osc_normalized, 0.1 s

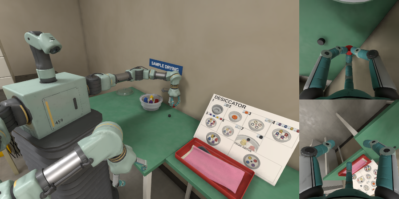R 489 -30 136, -1 39 -92, 0 92 39, 80, tips 0 -48 147, 41 24 147, -42 24 147. L 400 689 65, 3 8 -100, -64 77 4, 10, tips 0 13 146, 11 -6 145, -11 -7 146. Base. Camera 725 -332 616, -42 79 -44, 87 48 3

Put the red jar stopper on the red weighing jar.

[0.000, 0.000, 0.000, 0.000, 0.000, 0.000, -0.13, 0.000, 0.000, 0.000, 0.000, 0.000, 0.000, 0.000, 0.000, 0.000, -0.001, 0.001, 0.046, 0.000, 0.000, 0.000, 1.00, 0.000, 0.000, 0.000, 0.000, 0.000, 0.000, 0.000, 0.000, 0.000, 0.000, 0.000, 0.000]
